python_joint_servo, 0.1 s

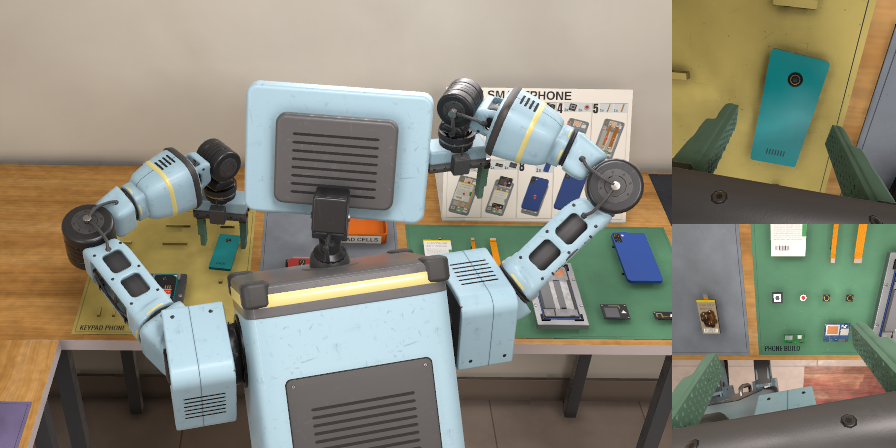R joints 30 127 49 118 -38 101 -128, 329 -281 244, 0 0 -100, 0 -100 0, 110. L joints 138 32 -90 96 101 -95 44, 537 140 36, -1 0 -100, -35 -93 1, 76. Torso joints 260. Base. Camera -1095 317 1370, 76 -20 -62, -24 -97 2
right.servo_j([0.520, 2.219, 0.858, 2.052, -0.658, 1.763, -2.233])
right.gripper.move(0.110)
left.servo_j([2.400, 0.560, -1.576, 1.680, 1.761, -1.654, 0.765])
left.gripper.move(0.076)
torso.move(0.260)
base.move(0.000, 0.000, 0.000)

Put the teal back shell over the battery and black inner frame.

left.servo_j([2.390, 0.556, -1.580, 1.677, 1.751, -1.646, 0.764])
left.gripper.move(0.056)
